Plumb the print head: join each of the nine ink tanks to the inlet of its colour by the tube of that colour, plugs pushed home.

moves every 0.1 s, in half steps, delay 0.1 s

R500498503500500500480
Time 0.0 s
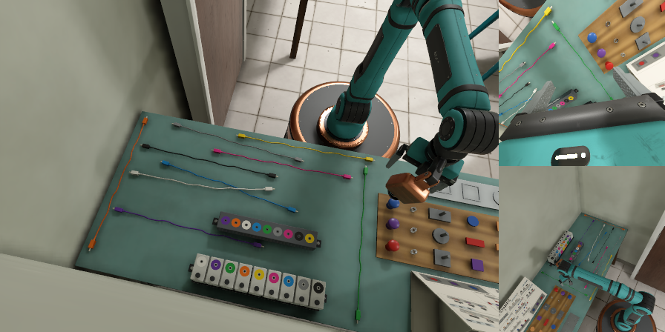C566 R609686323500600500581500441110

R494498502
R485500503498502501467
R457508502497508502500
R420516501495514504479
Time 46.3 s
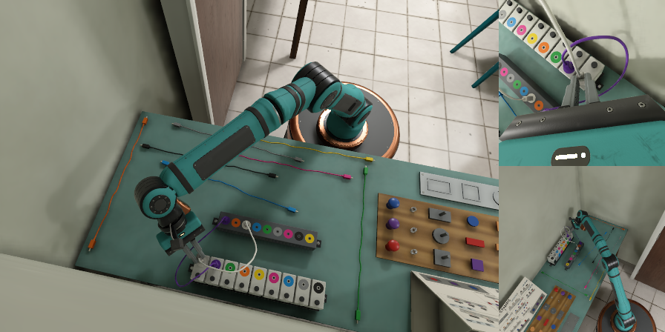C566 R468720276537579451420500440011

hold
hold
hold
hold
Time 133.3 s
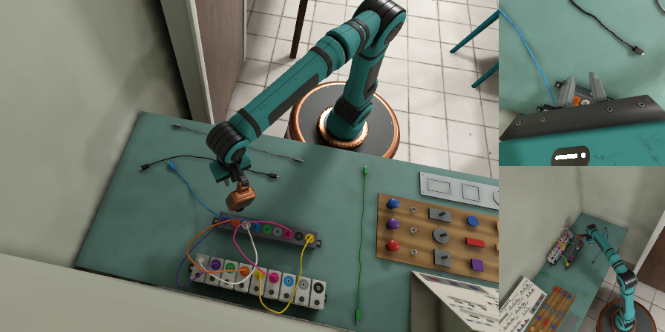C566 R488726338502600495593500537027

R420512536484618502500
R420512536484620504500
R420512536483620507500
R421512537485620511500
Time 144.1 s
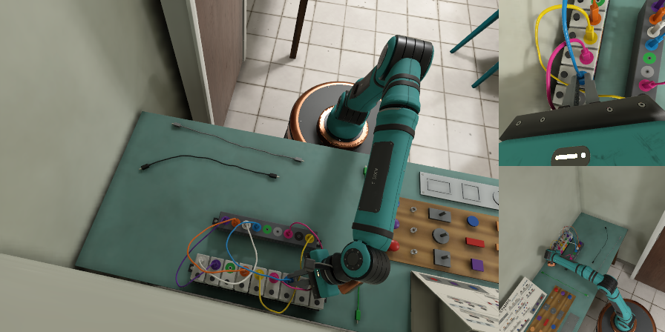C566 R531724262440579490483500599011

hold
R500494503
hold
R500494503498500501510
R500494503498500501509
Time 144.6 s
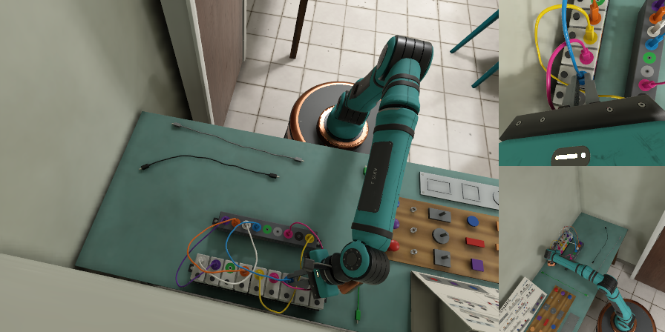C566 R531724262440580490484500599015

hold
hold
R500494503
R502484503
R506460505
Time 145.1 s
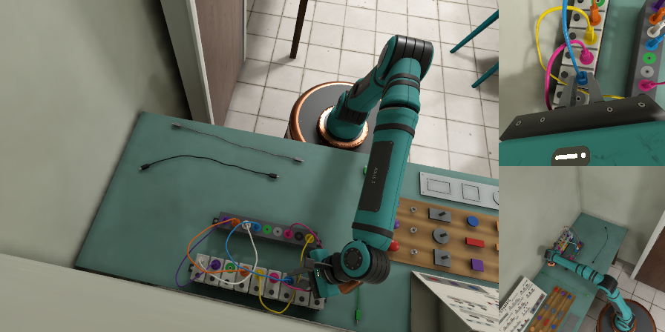C566 R531724262440579490484500599020

R514428505
R519396506
R524372505
R525362507
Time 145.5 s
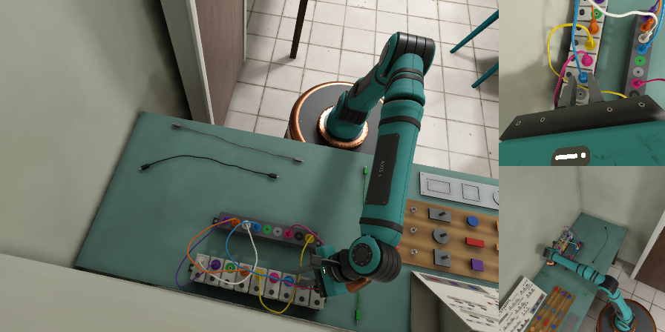C566 R533712263440579490483500599020

R524358510500502500500
R514374522500512497500
R492406543501528492500
R461452572501550484507
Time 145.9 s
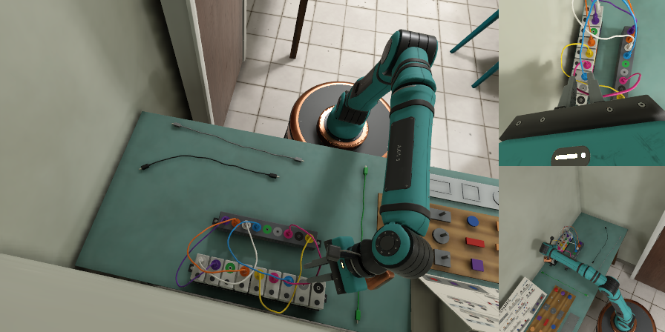C566 R537690265440580492487500599020

R430496602499572478500
R411526623497588475500
R399542634493596473500
R397548638490600473500
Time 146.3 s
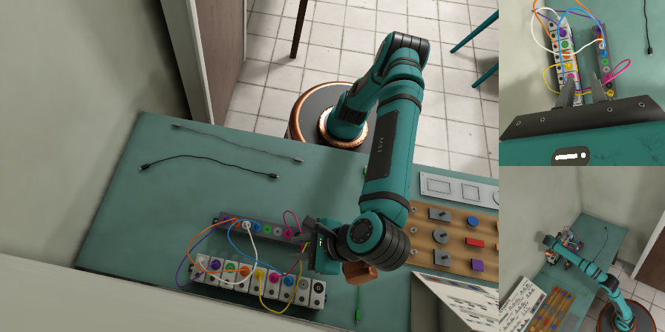C566 R526689280452587512526501597027

R397548641486602473500
R397548641482602476500
R397546641478600479500
R398546640476600483500
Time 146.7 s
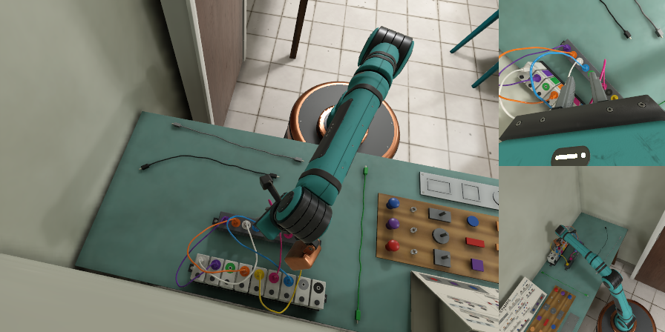C566 R510697303477594525575501566027

R399546637473600487500
R399548637473600490500
R399548637471598494500
R399548637470598499500
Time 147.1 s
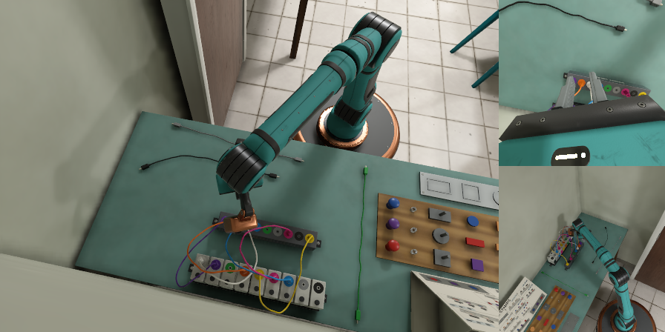C566 R493706326498598517599500514027

R400546636469598505500
R400546636471598511500
R400546636473598514500
R400548636476598518500
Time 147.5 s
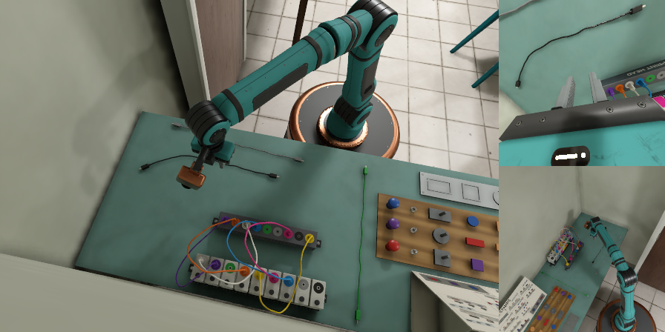C566 R476714349500600500591500458027

R399548634478598521500
R399548634481598526500
R400546636484600529500
R402546634488600531500
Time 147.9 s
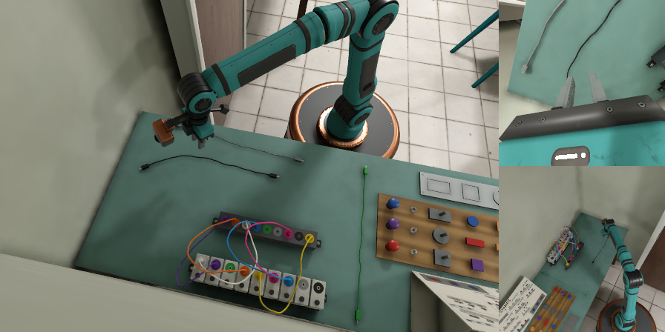C566 R459723372486599491553499415027

R400546636493598532500
R403550629498594531500
R409556620502588530500
R425558598503572525500
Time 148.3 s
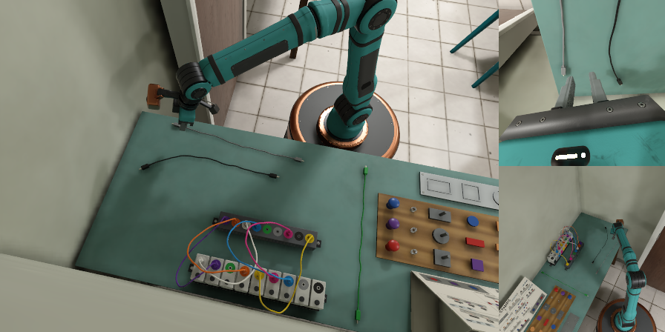C566 R443731394467595500499499400027

R450552568506550518500
R472534537505528511500
R491516514
hold
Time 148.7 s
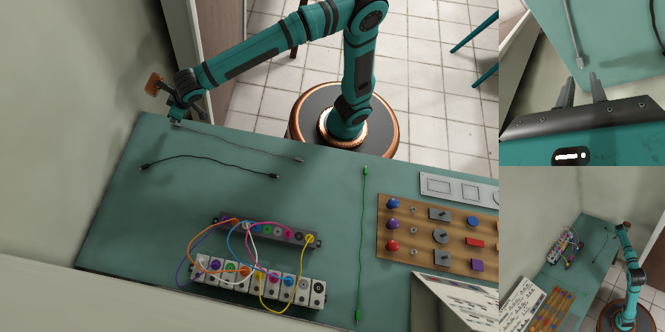C566 R434740406460591512470499405027

R500500500501500502500
R502498499
hold
hold
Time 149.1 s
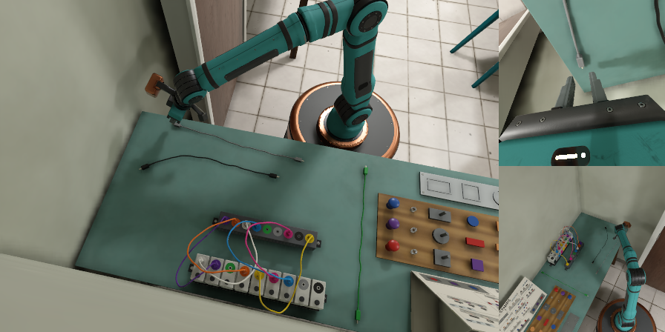C566 R434740406460591513469500405027

hold
hold
R505496496
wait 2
R503496500
hold
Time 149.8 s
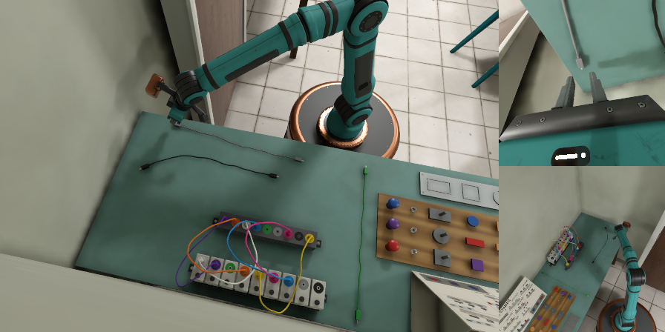C566 R434740405460591513469500405027

hold
R503500500502500506500
R503504500504500516500
R503514500511500532500
R504522502516502546500
R503528500517500554500
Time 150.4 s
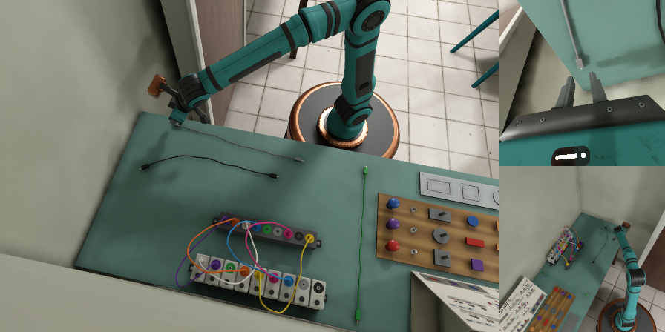C566 R434741405453587515469500405027

R504534499517500554500
R505534496512498548500
R505530496509498533500
R505522496
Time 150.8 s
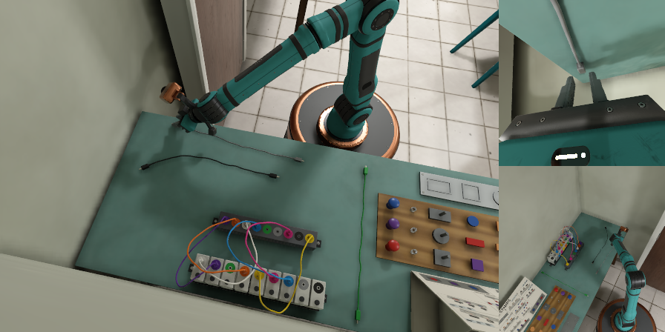C566 R434747406430568524469501405027

hold
R503502500500500503472
R503498500
hold
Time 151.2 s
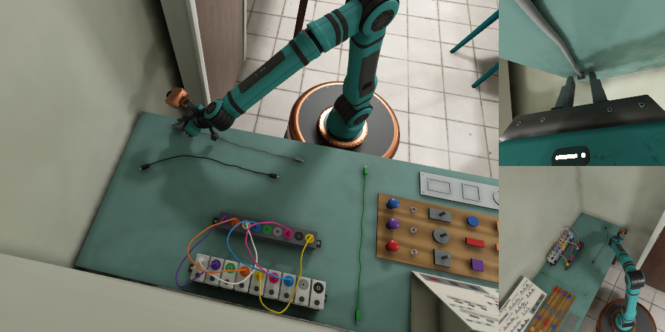C566 R435750405425562524469500405026

hold
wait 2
R510484493500502497500
R520470483497504492500
R545452460494508482500
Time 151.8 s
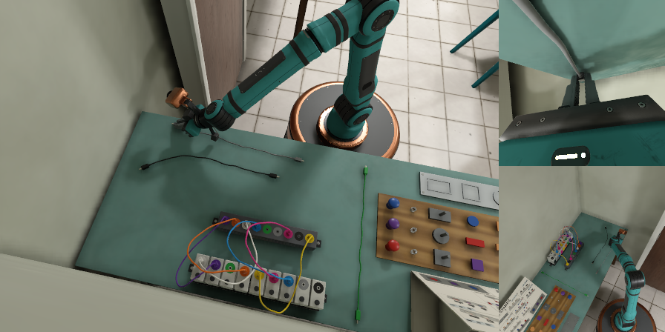C566 R435750405425562524469500405011

R568442437489514471500
R589448411485518459500
R599460394479522451500
R606472384476524446500
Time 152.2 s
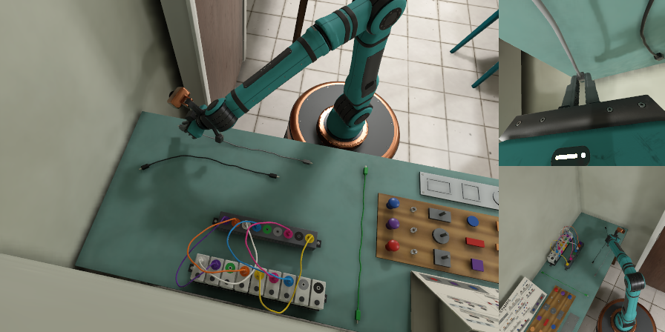C566 R444742396436572526463500407011

R610476382472524444500
R611476381470524445500
R611476381469526446500
R611476381467526447500
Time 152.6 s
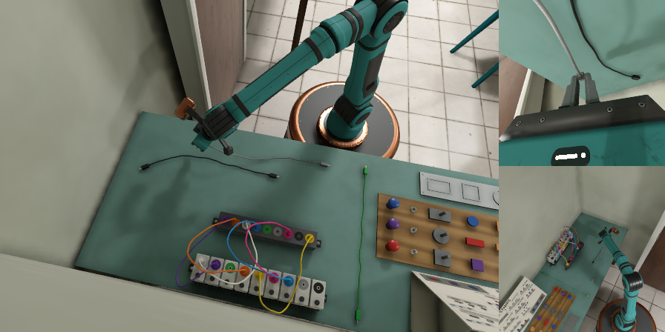C566 R461738377463591520450499413011

R610478382465526449500
R611476383464524450500
R611478383462524451500
R611476381461526452500
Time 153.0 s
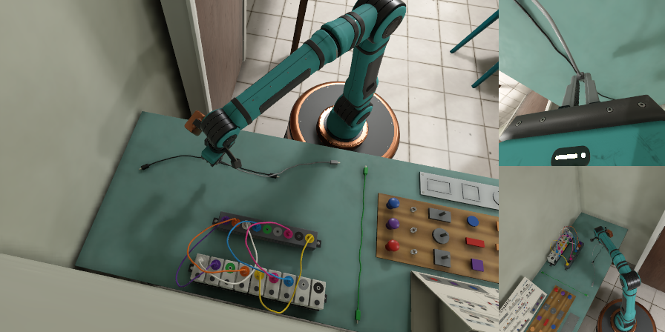C566 R478734357492600505437499422011

R610478382457526454500
R610478379456526456500
R613482377455526458500
R614488371458524462500
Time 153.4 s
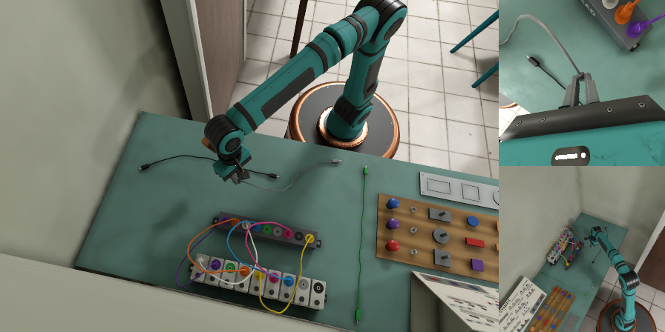C566 R496731337517597481427499432011

R615498365461522466500
R614512364467518475500
R605520368473514480500
R580522398482510488500
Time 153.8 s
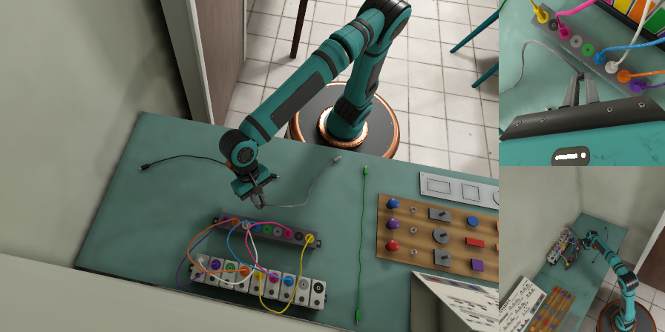C566 R515730315531585458419500442011

R551520434490506493500
R527514469
hold
hold
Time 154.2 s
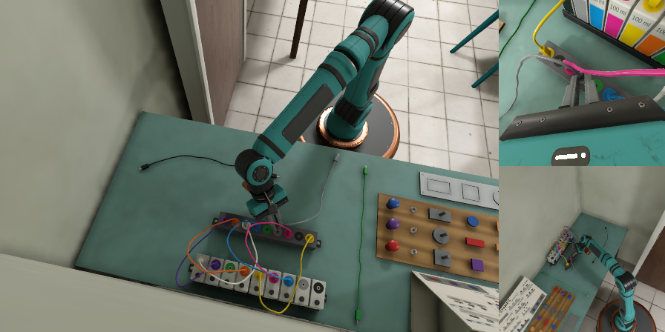C566 R525734301533580450416500445011

R501500502
R501500502
hold
hold
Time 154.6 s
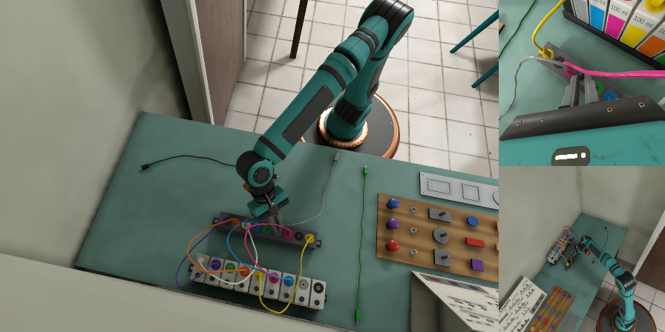C566 R525735301533580449416500445011

hold
hold
hold
R500498503
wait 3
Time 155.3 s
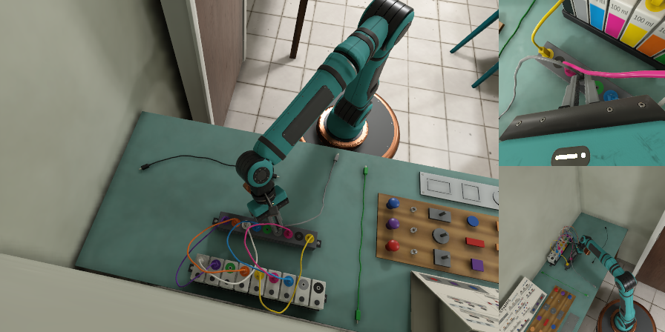C566 R525735301533580450416500446011

hold
R503502500
R502508499
R502514499
R502516499
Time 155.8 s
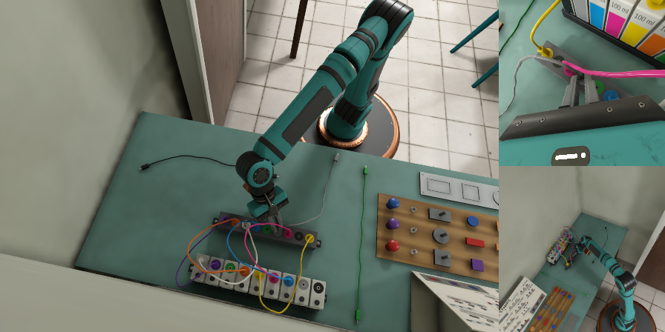C566 R525735301533580450416500446011

R501520502
R501522502
R501524502
R501524502501500502500
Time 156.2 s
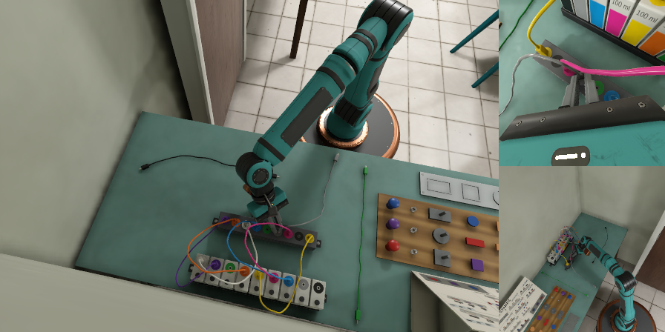C566 R525738301533579449416500445011

hold
hold
hold
R503506500
R503496500
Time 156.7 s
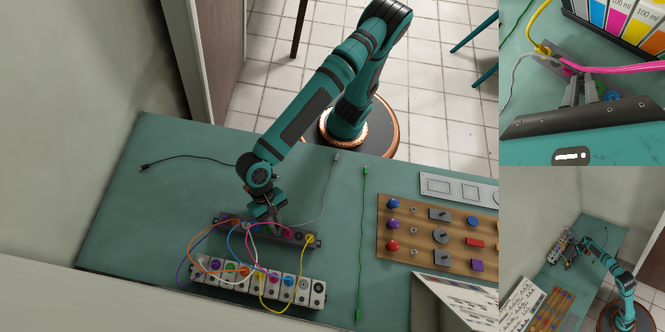C566 R525738301534578448416500446011

R503494500
hold
hold
R501494502500500500510
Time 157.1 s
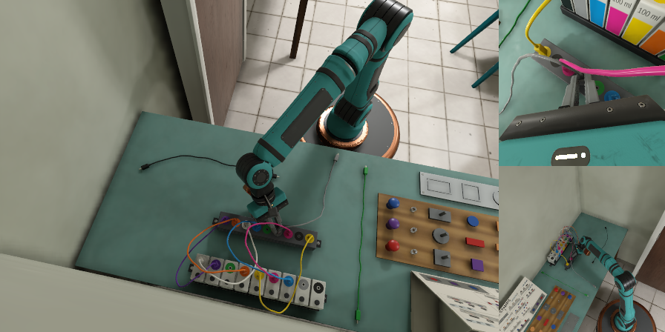C566 R525738300533580449416500445011

R501494502500500500509
hold
hold
R500496503
R495490511
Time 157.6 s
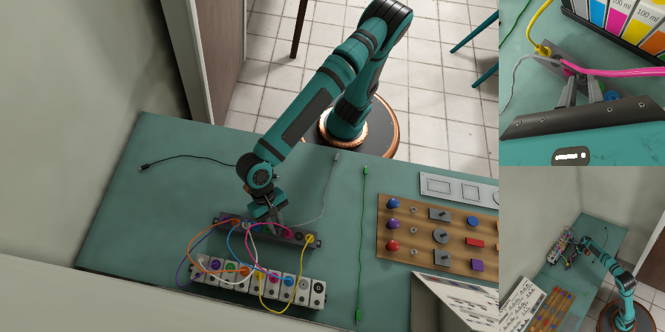C566 R525737301533580449416500445020

R486478525500498500500
R476458552501488502500
R470444575504474505500
R486450584509448509500
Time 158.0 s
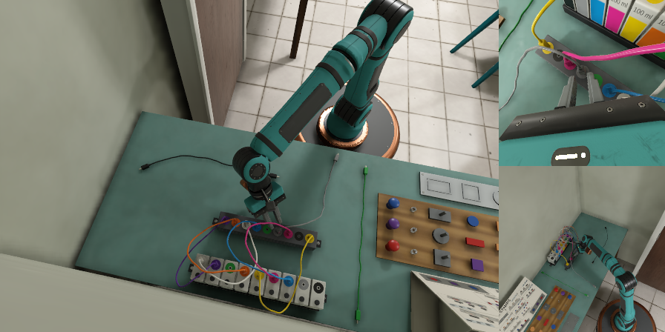C566 R523734306534580451418500443020

R510466576512422513500
R534486564514400519500
R550498555514388522508
R557502552510382525500
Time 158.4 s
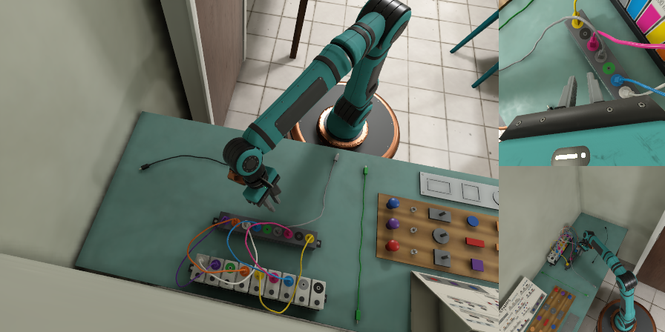C566 R524728318544586473450499413020

R559504551506380525508
R559502551501380526500
R559502551497382527500
R559504551493382525500
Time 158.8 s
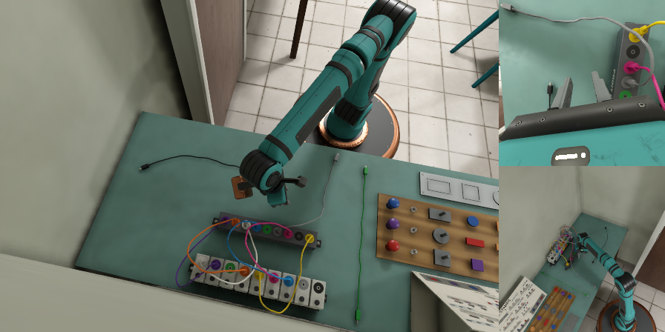C566 R534729326537593505516499401036

R557504552489382523500
R556504551484382522500
R556504551480384520500
R556504551476384515500
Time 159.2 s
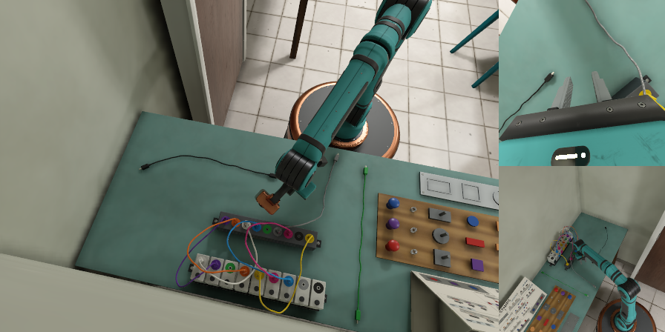C566 R543731334516597517575499434036

R556504551475384510500
R555504552475384506500
R556504551474384501500
R555504552473384497500
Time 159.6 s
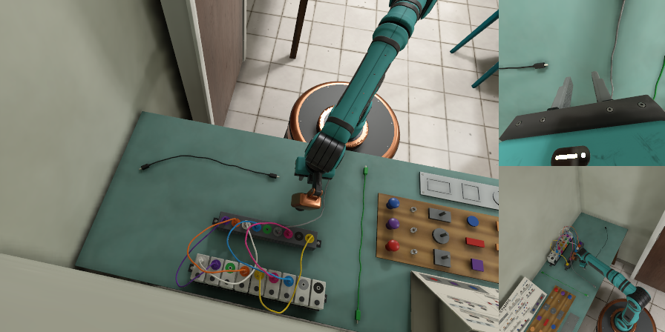C566 R553732342501600508600500496036

R556504551474382491500
R556504551475382486500
R556504551478382484500
R556504551482384478500
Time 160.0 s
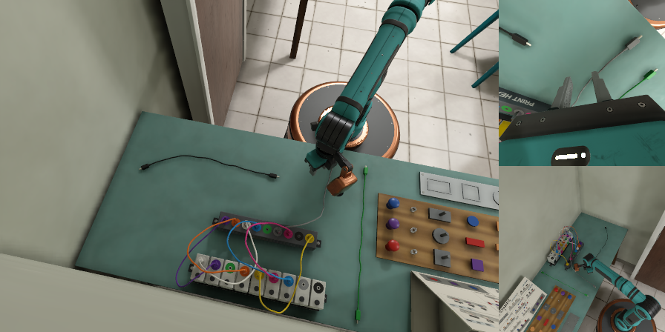C566 R562733351504600495580500560036

R556504551485384476500
R556504551490384473500
R556504551493382473500
R557504552499382471500
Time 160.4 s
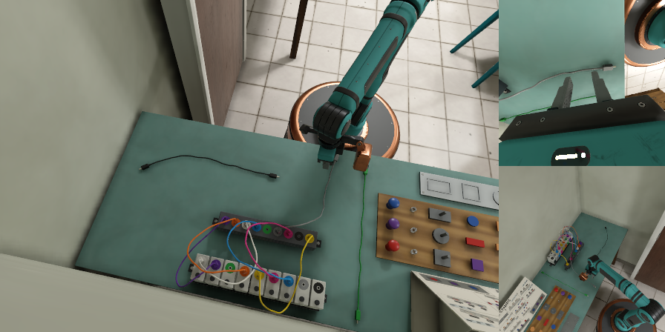C566 R570734358519598494533500594036

R556506551503384473500
R554514547509392474500
R548522542511402477500
R536528533510428483500
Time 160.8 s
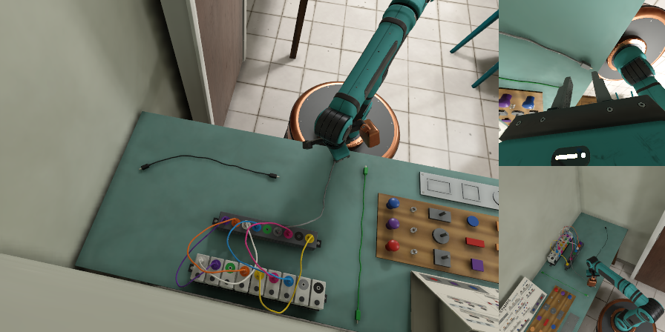C566 R580736367533594514461500592036

R522528521507454490500
R511518512505478494500
R505508506503490498500
hold
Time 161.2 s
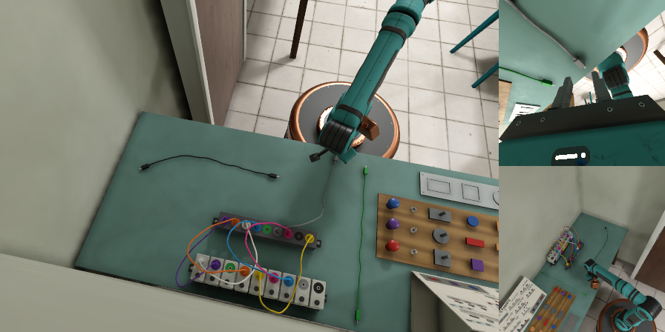C566 R584740370533591526437500578036

R501498502
hold
hold
R500508500507500493500
R500520500514500485500
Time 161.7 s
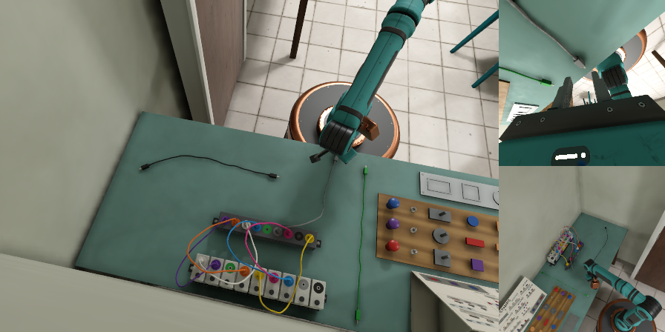C566 R584740370533590527437500577036

R499542498523502474500
R499556498527502466500
R499550498523502471500
R500534500514500482500
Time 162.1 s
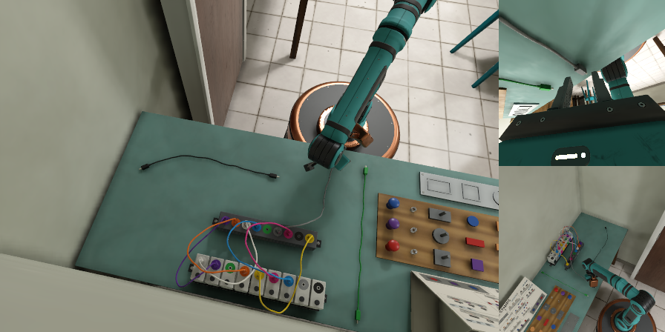C566 R584746370544583536437500578036

hold
R502504503502500499464
hold
hold
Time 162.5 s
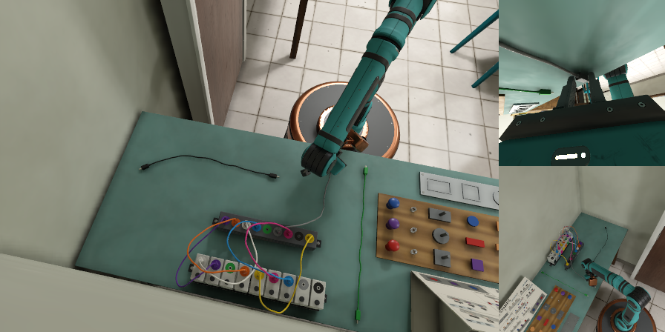C566 R584750370550576541437500578014

hold
hold
hold
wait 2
R496480491498500504500
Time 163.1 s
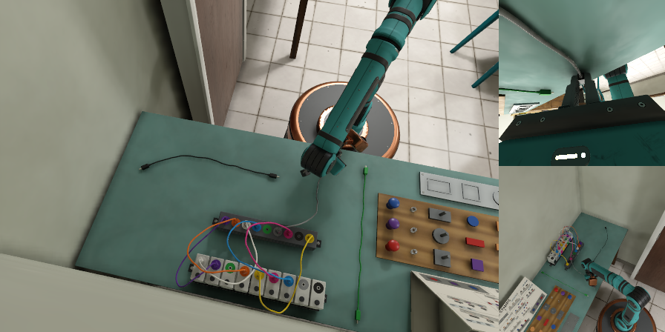C566 R584750370550576541437500578012

R489458474493502507500
R478428439484508519500
R468410405475512530500
R461406373469516542500
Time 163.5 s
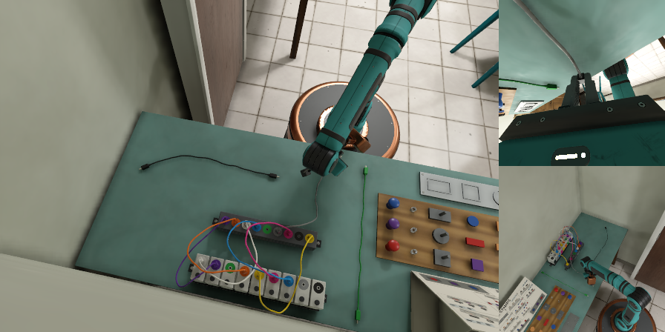C566 R581743364546581536439500579012

R459410357463518548500
R457416348464518553500
R458418346463518554500
R457420344464520556500
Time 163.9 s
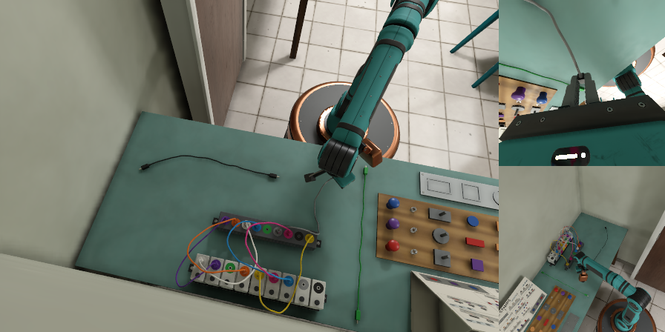C566 R574729340524596517447499585011

R457420344465520557500
R457420344466520559500
R457420344467518561500
R457420344470518561500
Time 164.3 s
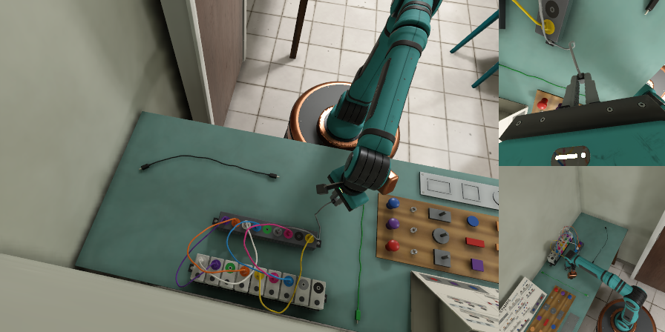C566 R566716315492600498458499591011

R456420342471518563500
R454420343474518563500
R454424343474518563500
R452438347478518562500
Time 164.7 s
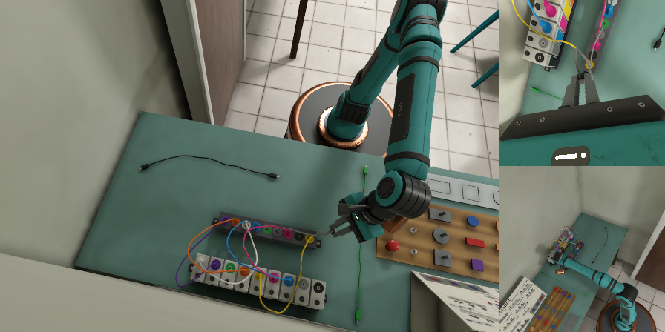C566 R559703289458590487468499595011

R446460354482516560500
R442508379486512549500
R439556408490508537500
R441600446494504522500
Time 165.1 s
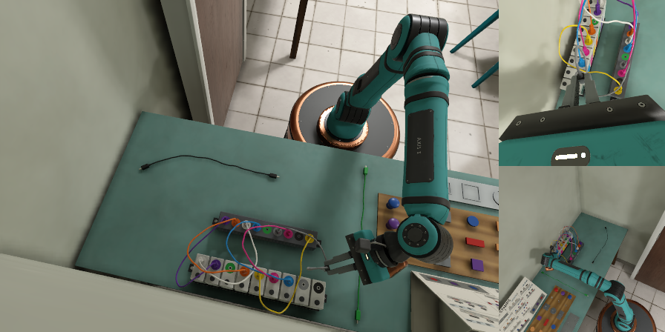C566 R549699265431571485477499597011

R450618472495502511500
R464602491
R479570498
R490536503
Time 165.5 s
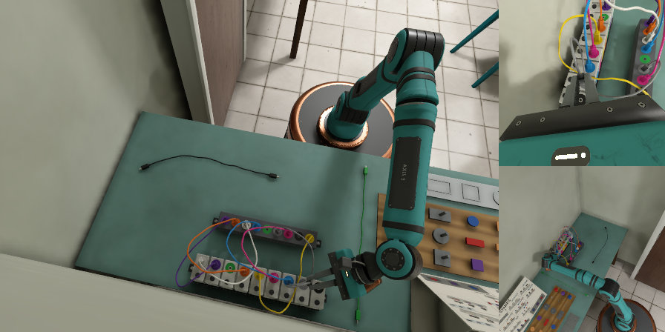C566 R542715260426565484479500598011

R497516502
hold
R500500503
R500498503
